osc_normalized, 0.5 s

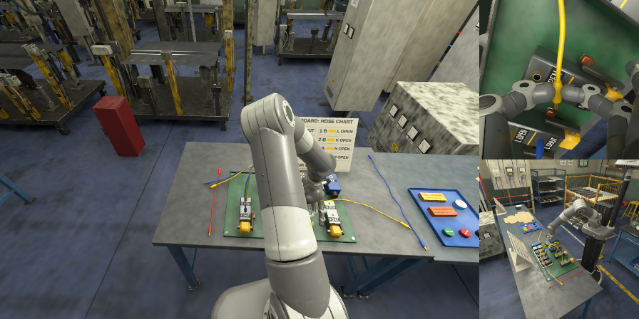R 462 -259 69, -4 4 -100, -99 -16 3, 5, tips 0 -17 158, 30 94 176, 0 12 160, -30 96 176. Base. Head -13 45. Camera 18 139 904, 69 -16 -71, -22 -97 0

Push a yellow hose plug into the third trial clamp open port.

[0.000, 0.000, 0.000, 0.000, 0.000, 0.000, 0.66, 0.000, -0.068, 0.004, 0.000, 0.119, -0.063, 0.000, 0.086, 0.009, 0.000, 0.098, -0.058, 0.000, 0.000, 0.000, 0.000, 0.000]
